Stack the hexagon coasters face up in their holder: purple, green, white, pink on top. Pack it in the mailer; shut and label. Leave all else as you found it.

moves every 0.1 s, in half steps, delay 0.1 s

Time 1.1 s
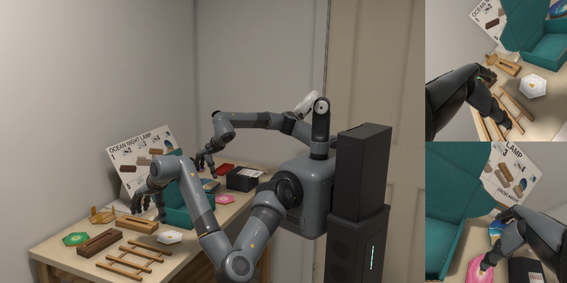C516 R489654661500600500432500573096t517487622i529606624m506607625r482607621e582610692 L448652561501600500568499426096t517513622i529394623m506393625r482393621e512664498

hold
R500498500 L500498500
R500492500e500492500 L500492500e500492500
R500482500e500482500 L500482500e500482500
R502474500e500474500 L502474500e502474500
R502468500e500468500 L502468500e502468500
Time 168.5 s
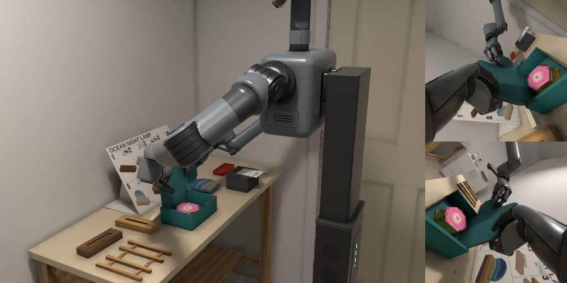C516 R473646649443582493451459423023t515527623i525567624m506567624r487540562e588581695 L451646605473582551464540416024t515472623i525433624m506429624r487460565e484571492

R500498488492536497500 L513498506503464490500t502494499i500501500m500501500
R498498488488534498500t503503500 L509498509504466487500t503486497i500504499m500502499r500500497
R498498486487534496500t503503500i500499500m500500501 L509498509504466487500t503480495i499507498m500506498
R498498482488534498500i500497500m500498501 L509498509504466487500t503476492i499509497m500510496r500500497
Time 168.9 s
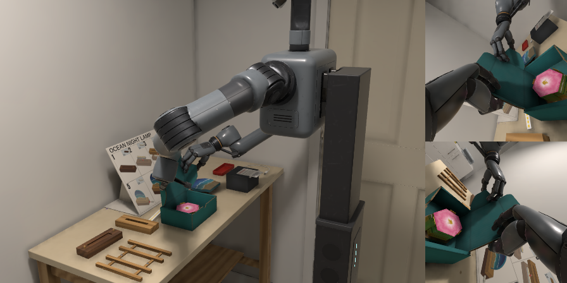C516 R473645647445583502431456442026t515525624i525568625m506567624r487540566e595589689 L453645606468584544491544411022t516470623i525434624m506429624r487460565e478561493

R497500480490534499500t503510498i500496499m500498499 L512498513507466491500t503477491i499509497m500514495r500500497
R497500480492536503500t503518495i499493498m500494497r500500497 L512498515507466495500t503484493m500514495r500500497
R493498479495536505500t504526492i499490497m500491496 L512498517506464497500t503487495i500505499m500514495r500500497
R491496477495536505500t504526490i499489497m500487495r500500497 L512496519506464497500t503487496i500506499m500514495r500500497
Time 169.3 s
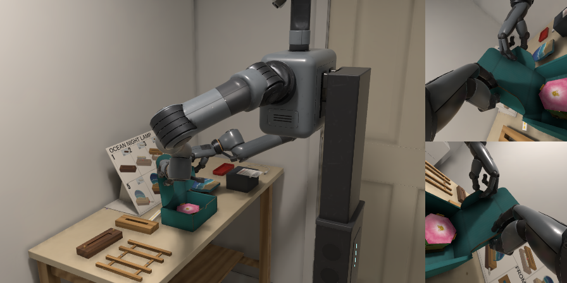C516 R473645644447584510419453466014t516533622i525562623m506565624r487540565e601602674 L455645608461584539518548414001t515457619i524443621m506435623r487460561e475561497

R491496477497534504500t504523490i499491497m500485493r500500497 L510496519506466497500t504486495
R491498479497530504500t504517493i499493498m500483493r500500497 L508498519506470499500t505486495m500511496r500499498
R492498481499524504500t504514495m500487495r500500497 L510498519506478499500t505490497i500502500m500509497r500499498
R492498483499514504500t505511497i500498500m500490496r500500497 L510498515504486499500t506495499i500499501m500506497
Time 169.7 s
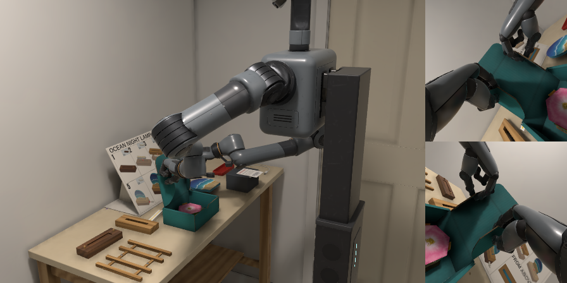C516 R471645641448583521414450487000t514541620i524553621m506562624r487540561e604612651 L456645611454583531538551422000t513457620i524446621m506437624r487459558e475568501

R494498487498506502500t505506499i500502501m500494497 L507498511502492500500t506500500i500497501m500504497r500499499
Rt505503499i500504501m500496497r500501498 Lt506502501i500496501m500502498
Rt505500500i500505501m500498498 Lt506504502i500495502m500501499r500499499
Rt505498501i500505502r500501499 Lt505503502i500496501m500500499r500499500
